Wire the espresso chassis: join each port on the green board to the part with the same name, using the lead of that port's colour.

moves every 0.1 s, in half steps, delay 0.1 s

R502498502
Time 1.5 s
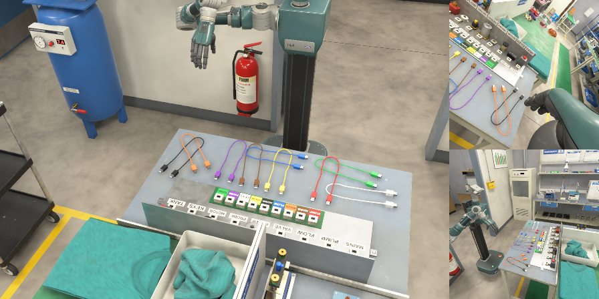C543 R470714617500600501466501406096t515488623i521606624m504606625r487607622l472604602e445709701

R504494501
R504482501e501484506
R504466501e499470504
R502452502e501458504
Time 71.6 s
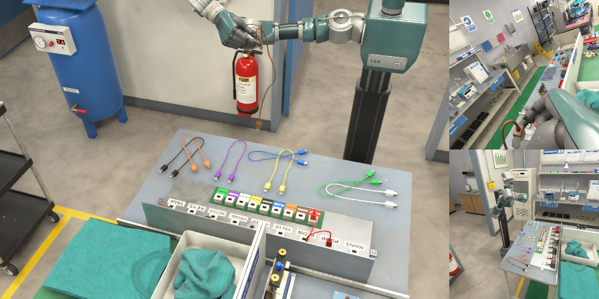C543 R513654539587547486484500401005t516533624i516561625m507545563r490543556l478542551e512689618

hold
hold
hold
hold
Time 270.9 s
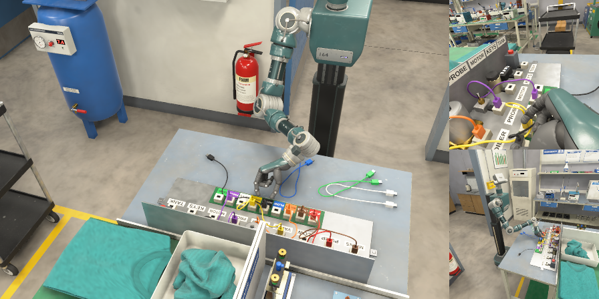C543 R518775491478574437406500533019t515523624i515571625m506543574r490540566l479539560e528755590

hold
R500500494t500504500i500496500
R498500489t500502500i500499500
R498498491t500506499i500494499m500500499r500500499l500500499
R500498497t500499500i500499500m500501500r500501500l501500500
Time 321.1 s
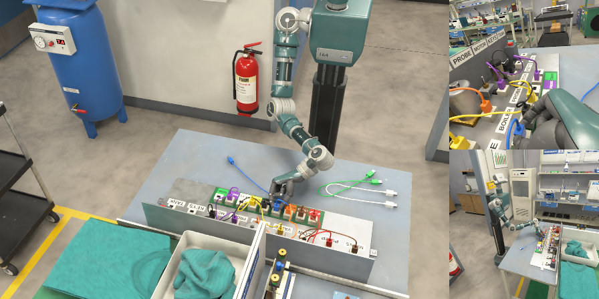C543 R529784486472572436407497538003t516535623i516561625m506545562r490543556l478542551e540755585

R503498503
hold
hold
hold
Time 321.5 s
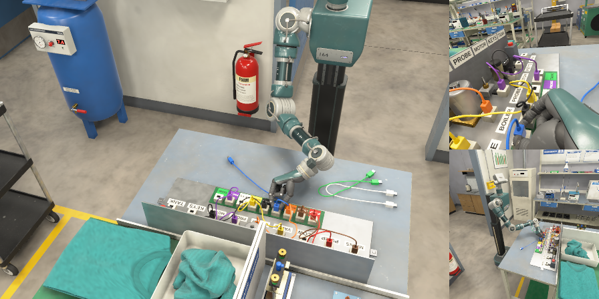C543 R529784486472571436407497538003t516535623i516561625m506545562r490543556l478542551e540755585

R501498501
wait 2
Rt506535482
Rt506533483i507466482
Rt503517494i503482494
Rt499500500i501500500
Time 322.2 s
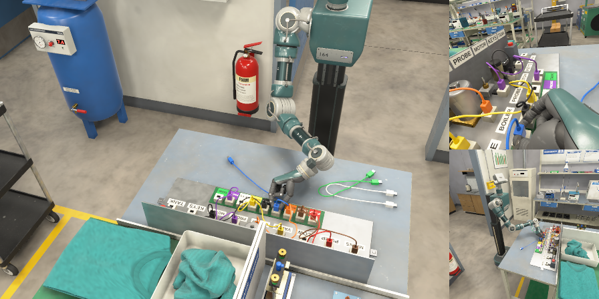C543 R529784486472571436407497538003t516535623i515562625m506545562r490543556l478542551e540755585

Rt499499500i500501500
Rt500499500i500501500
Rt500499499i500501499
Rt500497499i500502499
Rt500493500i500506500m500500502r500498503l500499501
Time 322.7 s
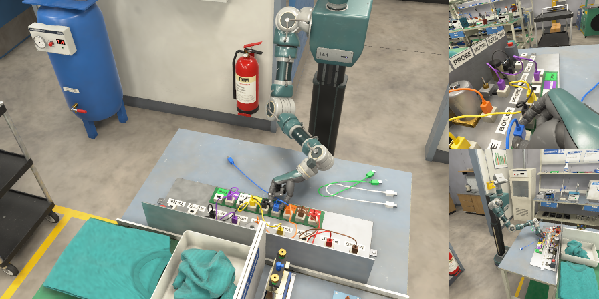C543 R529784486472571436407497538008t516532623i516564625m506545562r490543556l478542551e540755585

Ri499505500m500499506r500498506l501498505
Ri499502500r500499505l500498504
Rt499498501m500500506r500500503l501498504
R506492503m500501504r500500502l501498503
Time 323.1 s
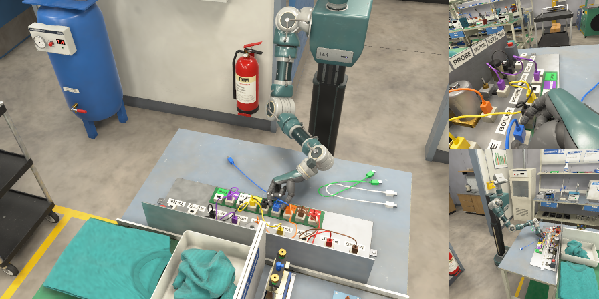C543 R529784486472571436407497538015t516527623i515569625m506544567r490541561l478540555e540755585

R507482507m500501503r500500502l501499503
R509464513m500500502r500500502
R508450520m500500502r500500502
R510432523r500500502l500501501
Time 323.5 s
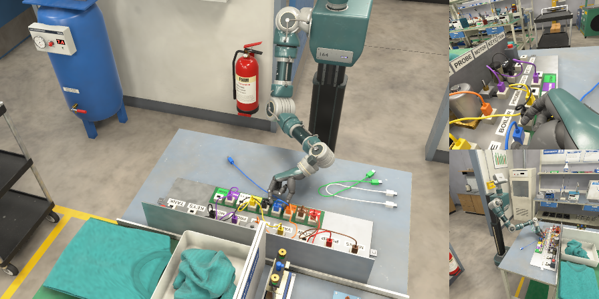C543 R529780487472571436407497538016t515526624i515569625m506545571r490541563l479538558e540756586

R512416525m500500502r500500502
R512412525l500501501e488492490
R509420519m500499501l500500501
R507444513m500499501
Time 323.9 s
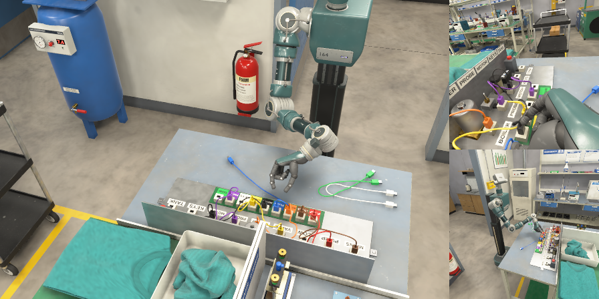C543 R531765492472571436407498538016t515525624i515569625m506544573r490541566l479539559e538755586

hold
R503494503
hold
hold
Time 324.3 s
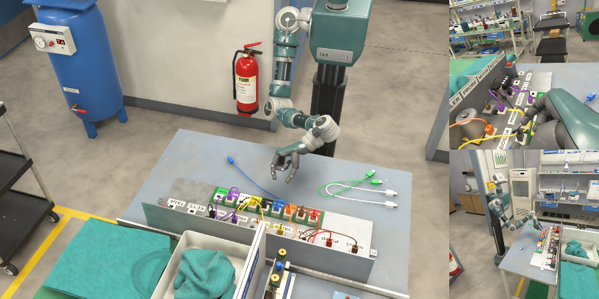C543 R532757493472571436407497538016t515525624i515569625m506543574r490541566l478539560e538754584

B500503500
B500512500
B500524501
B500537501
B500547501
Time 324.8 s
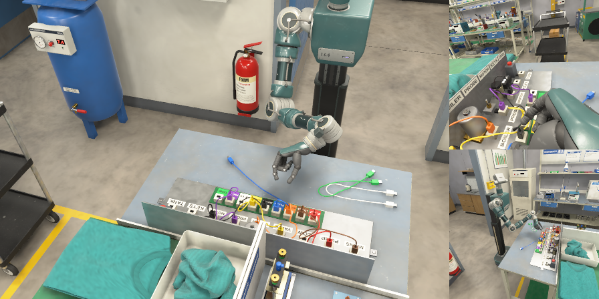C543 R537758491472571436407498537016t515525624i515569625m506543574r490541566l478539560e546754581

B500556501
B500561501
B500565502
B500566502
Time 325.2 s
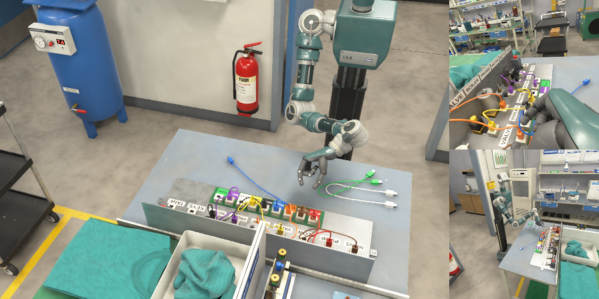C543 R557757484472571436407497537016t515525624i515569625m506543574r490541566l478539560e562754575

B499566502
B499562501
B500556501
B500548501
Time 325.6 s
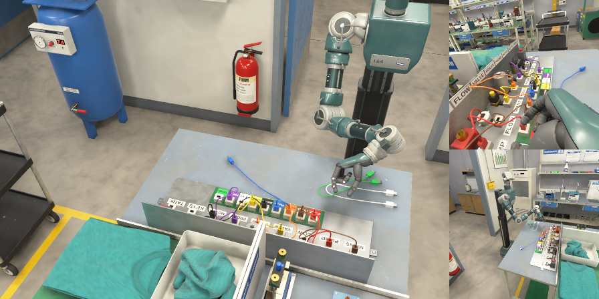C543 R586757474472571436407497537016t515525624i515569625m506543574r490541566l478539560e593754565

B500539501
B500528500
B500516500
hold
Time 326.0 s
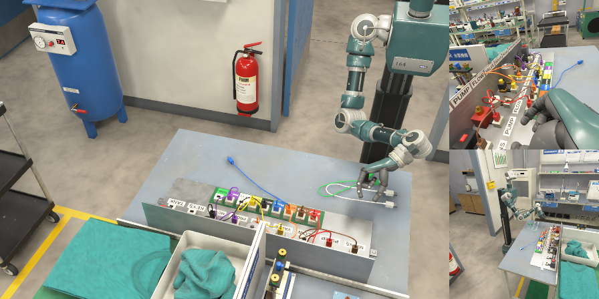C543 R599758469472571436407497537016t515525624i515569625m506543574r490541566l478539560e604754561

hold
hold
hold
hold
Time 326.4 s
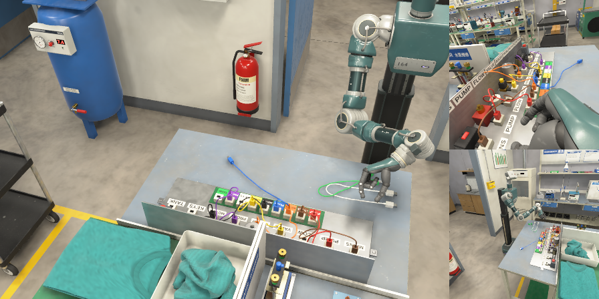C543 R599758470472571436407497537016t515525624i515569625m506543574r490541566l478539560e605754561

hold
hold
hold
hold
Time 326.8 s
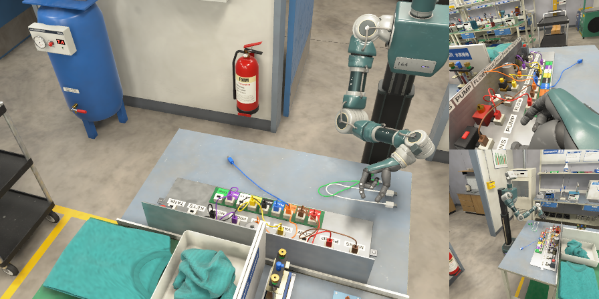C543 R600758469473571435407497537016t515525624i515569625m506543574r490541566l478539560e605754560

R482502516504490499500t500496500i500504500
R459506532509480498500
R425510554517468492500
R403512569526462490500e397506582
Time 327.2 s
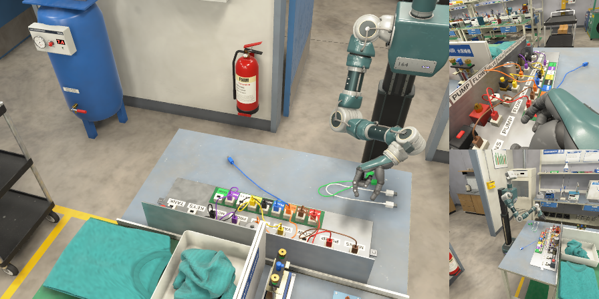C543 R593759475482576438403498525021t515522624i515572625m506543574r490541566l478539560e596757568

R391512576534462490500e388492582
R391512576540466494500e396478572
R394514574544470498500e408470562
R396516572547472501500e414462556
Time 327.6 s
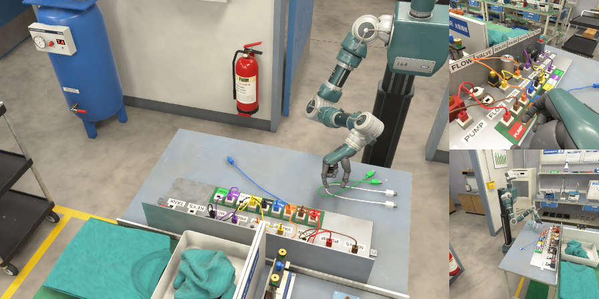C543 R573762489499589454400500503021t515521624i515572625m506543574r490541566l478539560e580755581

R396516572549474504500e421456553
R396516572549476507500e428452549
R397520574548478508500e434452546
R398522573549480510500e440450541
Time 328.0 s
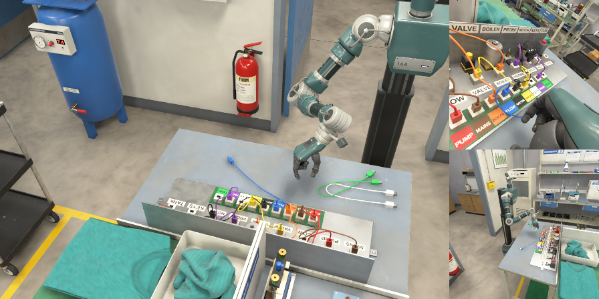C543 R551766505502599487401500484021t515521624i515572625m506543574r490541566l478539560e563747592

R398522573550480511500
R398522573550482514500
R398524573549482515500
R400526571547482517500
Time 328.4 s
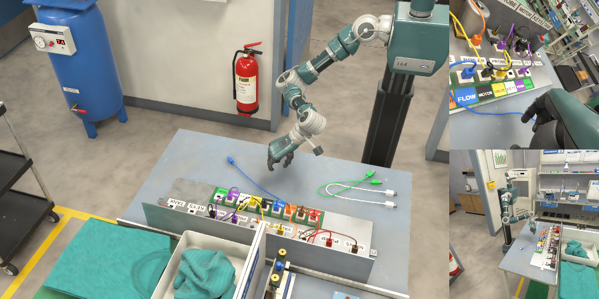C543 R530771521494597522404500471021t515521624i515572625m506543574r490541566l478539560e552737600

R400528571547482519500
R401530573548484521500
R403534574547486522500
R406536572543486521500
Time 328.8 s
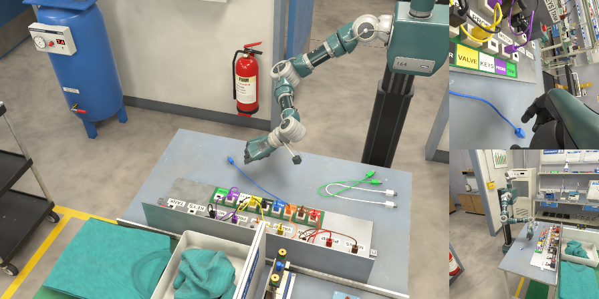C543 R508777537478583551409500459021t515521624i515572625m506543574r490541566l478539560e547729605

R417536564533488516500e489482515
R432532553522492512500e492486512
R454528536510496508500
R475524523
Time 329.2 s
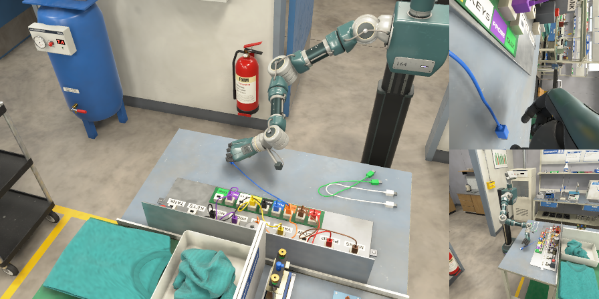C543 R491783550466567565412501453021t515521624i515572625m506543574r490541566l478539560e544726608

R491512508
R500502503
R503498500
hold
hold
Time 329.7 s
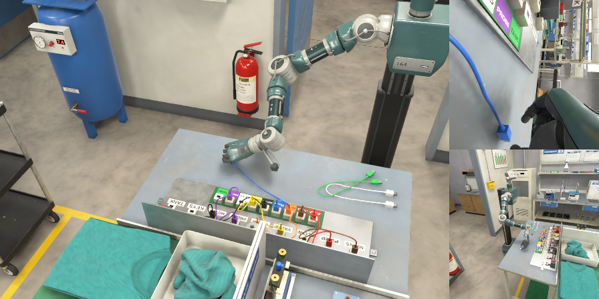C543 R488786552465567565412500453021t515521624i515572625m506543574r490541566l478539560e545726609

hold
R503496500501500501500
hold
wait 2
R500502497509500483500t500502500i500499500
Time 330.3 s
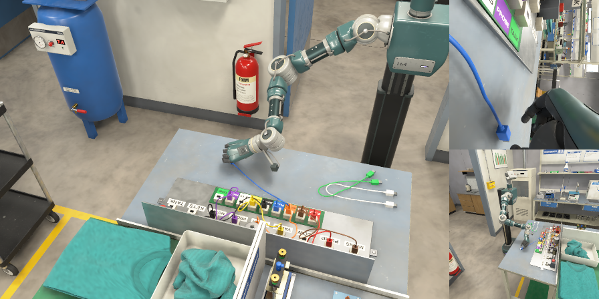C543 R488786552465567566412500453021t515521624i515572625m506543574r490541566l478539560e545726609

R499510496517500468500t501506499i501496500m500500499l500500499
R500518497514500474500t500503500i500499500m500501500l501500500
R507526502506500489500t500501500
R507522505t500504499i500496499m499500500r500500499l501500500
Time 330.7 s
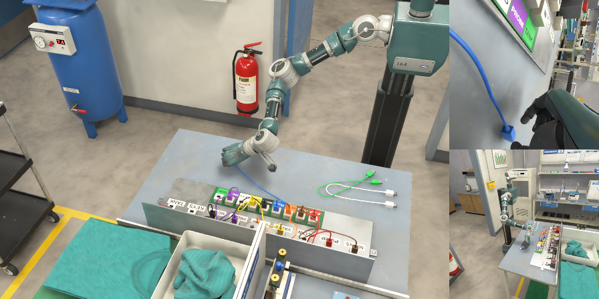C543 R488789551475565572413518454017t515525624i516571625m506544574r490541566l479539559e545727604

R507516505t500501500i500499500r500499500
R504508502t500501500i500497500
R504506502t500502501i499498501m500500501
Ri499497500
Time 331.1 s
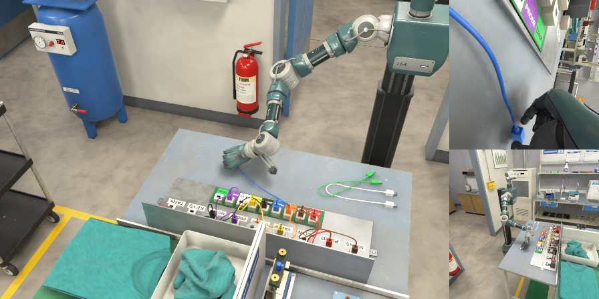C543 R489792552475565572413518454015t515526624i516569625m506543574r490540566l479539559e546728604

Rt500504500i500496500
Rt500505500i500495500
Rt500505500i500495500
Rt500504500i500495500
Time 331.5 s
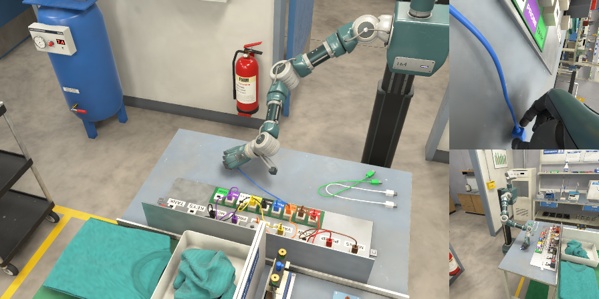C543 R489792552475565572413518454008t515531624i515564626m506543574r490540566l479539559e546728604

Rt500505500i501495500
Rt500505500i501495500
Rt500501499i500498499
Rt500506498i500494498m500500499r500500499
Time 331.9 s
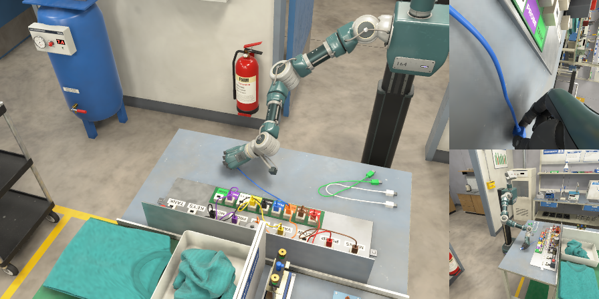C543 R489792552475565572413518454003t515535625i516561626m506543575r490540566l479539559e546728604

Rt501511496i502489496m500500497r500500497l500500498
Rt501513496i502488496
Rm500500497r500500497l501500497
Rt501513496i502488496m500500497r500500497
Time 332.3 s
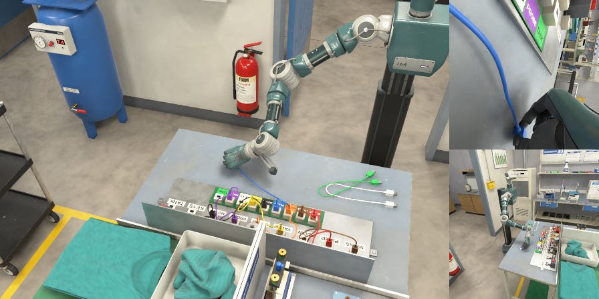C543 R489792552475565572413518454001t515535624i516559625m506544572r490540563l479539557e546728604

Rm500500497l501501497
Rm500500497r500500497
hold
R501496501500500497500m500500497r500501497l500500498
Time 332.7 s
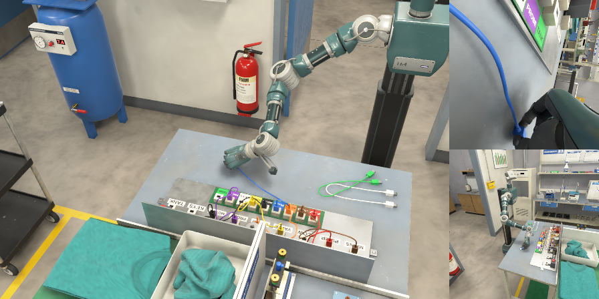C543 R489792552475565572413518454001t515535624i516559625m506544569r490540560l479540554e546728604

R501492504501498489500
R501486507500496479500i501488496m500500497r500501498l500500498
R498482513501492462500
R496484517501488445500m500500497r499501499l500501499
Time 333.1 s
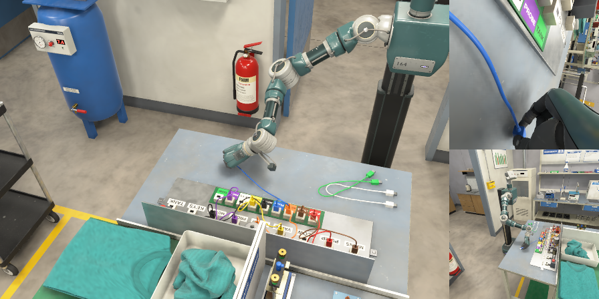C543 R489791552481567571416527452001t515535624i516559625m506544565r490541558l479540552e545727605

R495488518502486436500
R496496520501486435500
R496502520502488434500t502513496m500501499r500501499l500501499
R496506520502488436500
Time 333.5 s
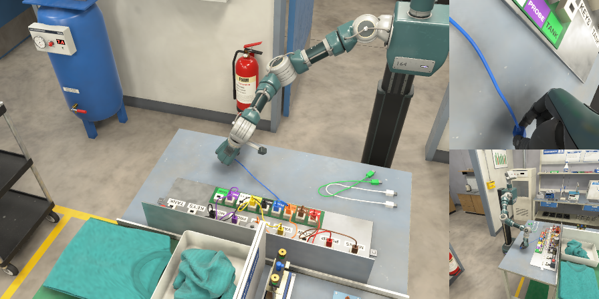C543 R489790556505569572441560446001t515536624i516559625m506544563r490541557l479541552e543722604

R499508514501488448500
R502506511499492463500t501509497i502491497
R505502509500496482500t500503499i500497499
R505498506500498494500t500499500i500501500
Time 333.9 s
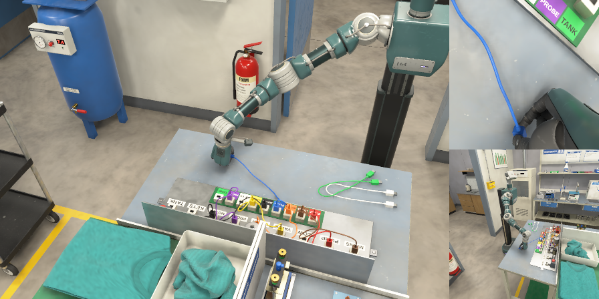C543 R489791558524564573467576444002t516535624i516560625m506545562r490542556l478542551e543721590

R504498504t500499500
Rt500498500i500502500
Rt500498500i500503500
Rt499494500i499507500m500500502r500499502l500499501
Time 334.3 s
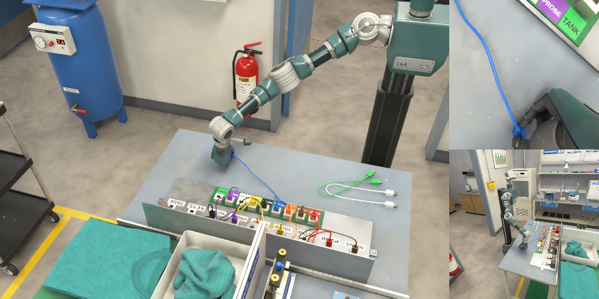C543 R489791559524564573468577444005t516533625i516561625m506545562r490542556l478542551e543720589

Rt499493500i499509500m500498504l500499503
Ri499511501m500499508r500499506l500499503
Rt500498500i499511501m500499504l501499506
R503498500i498512502m500500503l500500504
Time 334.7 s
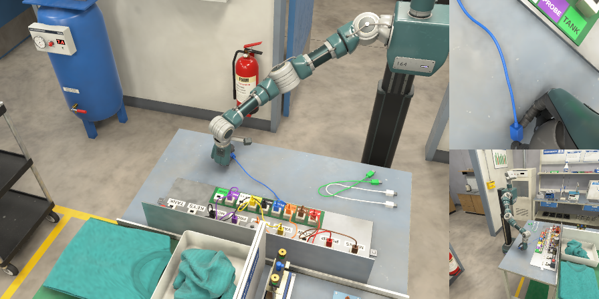C543 R489791559524564573468577444012t515526625i516563624m506543568r490541560l478540554e543720589

R500494494i498512502m500500502r500500502l500500503
R498486486t500497500i498516502r500500502l500500502
R497480479t500495500i498518501m500500502r500500502
R498476477500500503500i499516500m500500502r500500502
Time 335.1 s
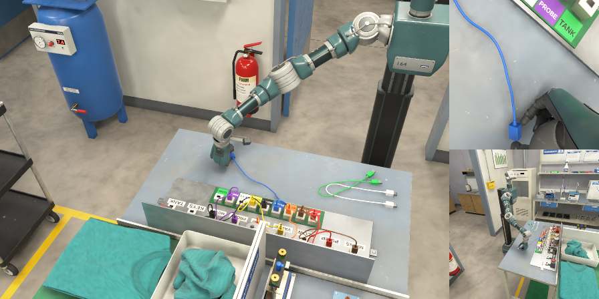C543 R488789557524564573468577444017t515525625i515571625m506543571r490541564l478540558e543719587

R501478486496504514500i499512500m500500502r500500502
R504480499494508527500i500506500m500500503l501499501
R507480510491512541500i500493500
R509478510489516550500i501489500
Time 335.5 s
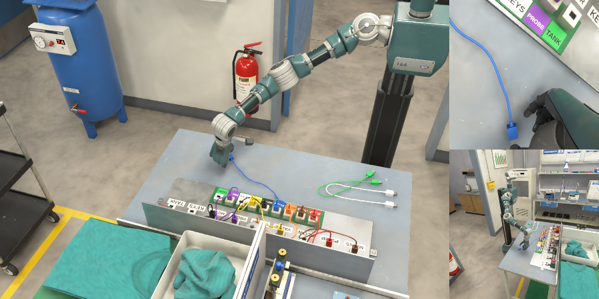C543 R487786555518568571457571444027t515522625i514585625m506543574r490541566l479539559e543719591

R514480509486518559500i501489500
R515486508485518564500e494480586
R516496512485520567500
R516506515482520567500
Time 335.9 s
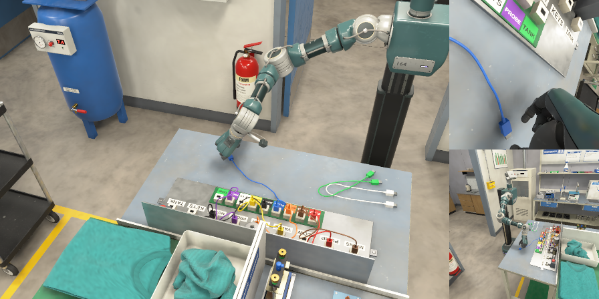C543 R488783557494577563427540445022t515521625i515573626m506543574r490541566l479539560e541718612

R516512515484518560500
R512510513488514546500
R508508509493510531500
hold
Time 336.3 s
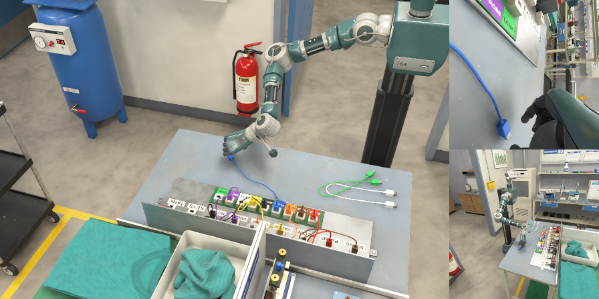C543 R489785559471577558412503452022t515521625i515572626m506543574r490541566l479539560e542718620

R504500502
hold
hold
R499510499508508503500
R496520496514514506500
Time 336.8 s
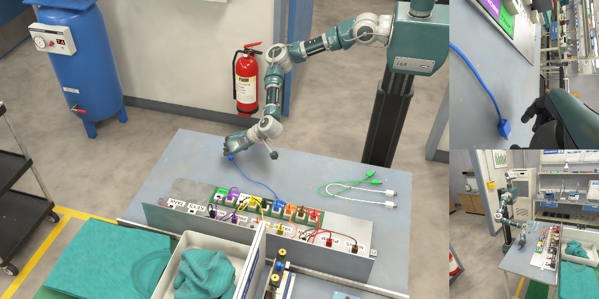C543 R490785559469576558412500453022t515521625i515572626m506543574r490541566l479539560e543720619

R499520490518518508500
R498510491517516509500t500502500i500498500
R500514494511510506500t500504499i500495499m500500499
R501520499504504502500t500502500i500498500m500501500
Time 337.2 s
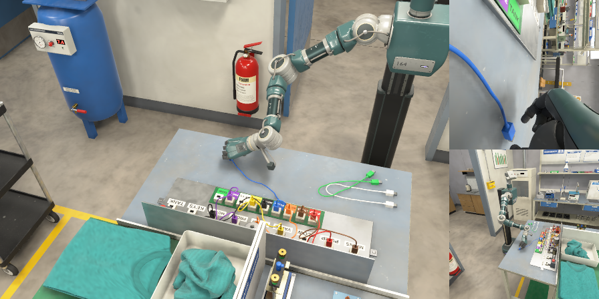C543 R489789558473567569407500464020t515522625i515572626m506543574r490541566l479539560e546728609

R501520501
R501516501t500501500i500499500m500500501
R503510500t500503499i500496499m500499500
R503506500t500501500i500498500m500499500
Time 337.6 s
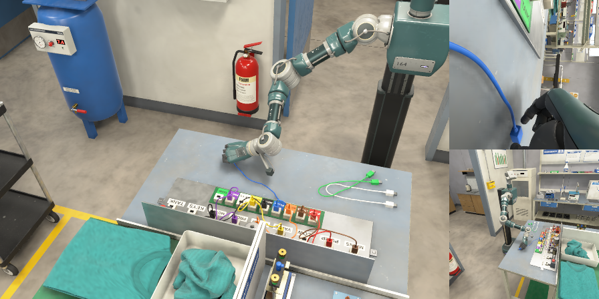C543 R489793558473566570407500464018t515524624i515570625m506544574r490541566l479539560e547730608

Rt500504499i500497499m500500499
Rt501508499i501493499m500500497r500500497l500500498
Rt501512497i501488497l501500497
Rt501507499i501493499m500500497r500500497
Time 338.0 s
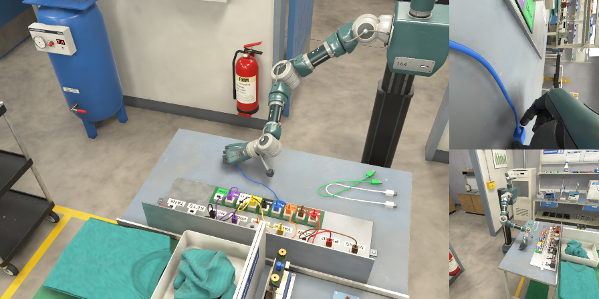C543 R489794558473566570407500464009t515530623i516564624m507543572r490541564l479539558e547730607

Rm500500497r500500497l501501497
Rt500501500i500500501m500500497r500500497
Ri500499500m500500497r500500497l500500498
Rt500503500i500498500m500500497l500500498
